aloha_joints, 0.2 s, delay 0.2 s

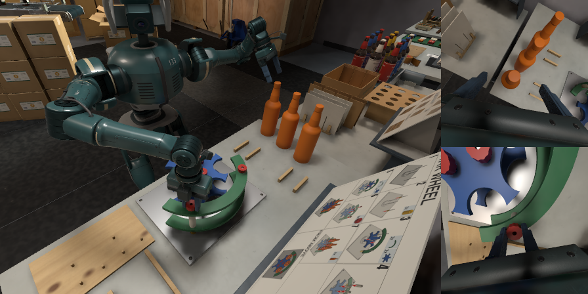R joints 103 25 -108 70 -74 83 -81, 565 -159 152, 0 0 -100, 84 55 0, 29. L joints 140 105 -97 132 -95 107 43, 313 453 303, 50 18 -85, 35 -94 0, 110. Torso joints 367. Base. Camera 919 -362 724, -57 49 -65, 63 78 3
[2.451, 1.833, -1.691, 2.304, -1.659, 1.876, 0.749, 1.00, 1.801, 0.442, -1.889, 1.227, -1.296, 1.444, -1.415, 0.26, 0.367, 0.000, 0.000, 0.000]

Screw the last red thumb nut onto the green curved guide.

[2.451, 1.831, -1.691, 2.303, -1.659, 1.876, 0.749, 1.00, 1.837, 0.427, -1.962, 1.223, -1.240, 1.409, -0.541, 0.00, 0.367, 0.000, 0.000, 0.000]
